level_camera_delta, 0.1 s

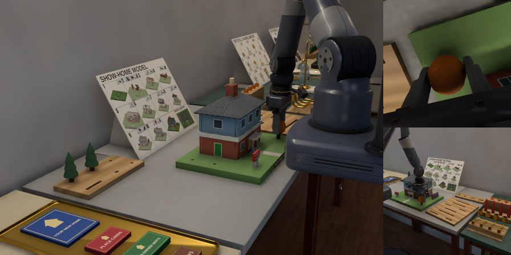R 292 449 1383, -1 100 0, -48 0 -88, 48. Base. Camera 509, 0 30 95, 100 1 0

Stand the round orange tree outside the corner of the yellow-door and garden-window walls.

R500500500501500500490 B500500500
